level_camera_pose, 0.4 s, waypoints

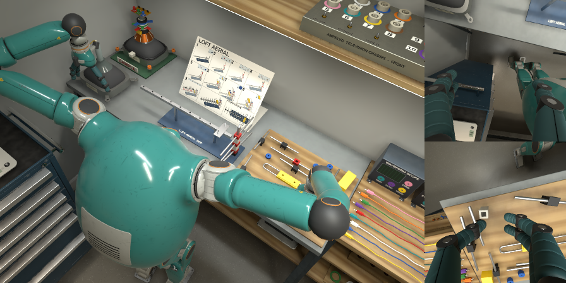R 391 1095 557, -1 100 1, -69 -1 73, 30, tips 0 -24 145, 12 23 147, -12 23 146. L -403 853 935, 0 100 0, 89 0 -46, 126, tips 0 75 145, 12 -74 147, -12 -74 147. Base. Camera 1186, 5 78 62, 100 -6 0
R598774389499600501431499573030t500500500i500500500m500500500 L399713484500600500589500454126t500500500i500500500m500500500 B500500500

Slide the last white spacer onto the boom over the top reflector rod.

R601776385500600500432500573030m500499500
